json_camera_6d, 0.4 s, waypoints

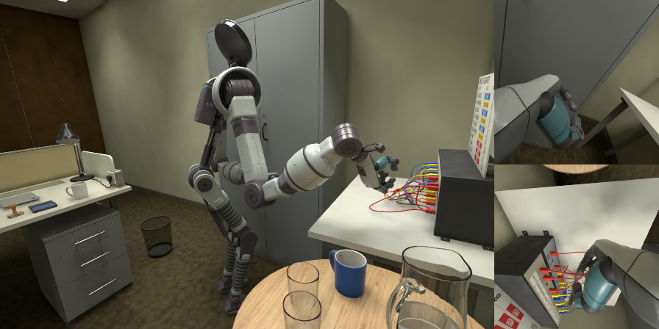R 522 33 861, 94 -3 33, -7 95 30, 9, tips 24 37 134, 26 79 136, 9 54 93. L 243 131 1448, 85 49 -17, -32 24 -91, 5, tips 24 -40 133, 26 -77 135, 8 -54 93. Base. Camera 1251, -7 -97 -24
{"right": {"position": [0.522, 0.033, 0.861], "rotation": [0.324, 0.303, -0.896, -0.072, 0.953, 0.295], "gripper": 0.009, "thumb": [0.024, 0.037, 0.134], "index": [0.026, 0.079, 0.136], "middle": [0.009, 0.054, 0.093]}, "left": {"position": [0.243, 0.131, 1.448], "rotation": [0.409, -0.835, -0.367, -0.321, 0.245, -0.915], "gripper": 0.005, "thumb": [0.024, -0.040, 0.133], "index": [0.026, -0.077, 0.135], "middle": [0.008, -0.054, 0.093]}, "base": [0.000, 0.000, 0.000]}

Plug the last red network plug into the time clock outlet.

{"right": {"position": [0.486, 0.003, 0.893], "rotation": [0.342, 0.310, -0.887, -0.070, 0.950, 0.304], "gripper": 0.008, "thumb": [0.024, 0.038, 0.134], "index": [0.026, 0.080, 0.135], "middle": [0.009, 0.054, 0.093]}, "left": {"position": [0.244, 0.131, 1.449], "rotation": [0.410, -0.835, -0.367, -0.321, 0.245, -0.915], "gripper": 0.005, "thumb": [0.024, -0.040, 0.133], "index": [0.026, -0.077, 0.136], "middle": [0.008, -0.054, 0.092]}, "base": [0.000, 0.000, 0.000]}
